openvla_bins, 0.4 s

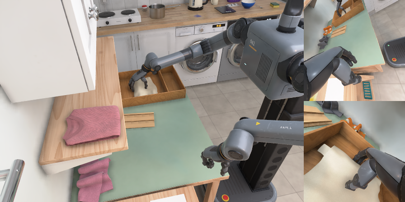R -86 -87 1440, 6 76 65, -98 16 -10, 72, tips 16 2 123, 28 91 125, 6 91 125, -17 91 121. L 249 258 822, 17 85 49, 56 33 -76, 43, tips 17 -17 124, 26 -77 125, 6 -76 125, -13 -40 67. Base. Camera 1699, -5 -77 -64

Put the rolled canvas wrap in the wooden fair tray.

128 128 128 127 128 130 182 128 129 129 128 127 128 128 127 128 128 126 128 128 128 128 128 128 128 113 128 128 128 128 128 128 128 128 128 128 128 128 128 128 128
